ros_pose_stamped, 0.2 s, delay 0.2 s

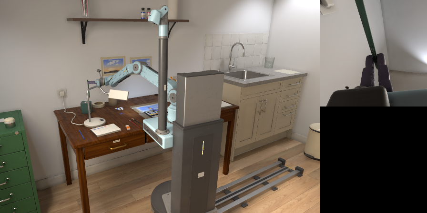R 727 455 266, 25 97 -1, -97 25 1, 7. Base. Camera -1258 807 731, 84 -43 -33, -45 -89 1
pose: {position: {x: 0.7269, y: 0.4546, z: 0.2660}, orientation: {x: -0.432, y: 0.563, z: 0.436, w: 0.553}}
gripper: {position: 0.0066}
base: {forward: 0.0000, left: 0.0000, turn_left: 0.000}

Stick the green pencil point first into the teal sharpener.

pose: {position: {x: 0.7488, y: 0.4778, z: 0.2532}, orientation: {x: -0.431, y: 0.559, z: 0.436, w: 0.558}}
gripper: {position: 0.0000}
base: {forward: 0.0001, left: 0.0000, turn_left: 0.000}
